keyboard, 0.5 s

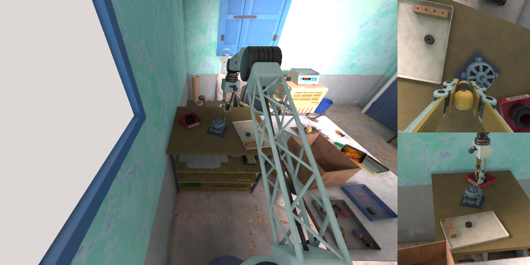R 237 618 1017, 0 100 0, -98 0 -19, 30. Base. Camera 837, 0 66 75, 100 0 0

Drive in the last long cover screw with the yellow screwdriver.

> a1 e44 x30
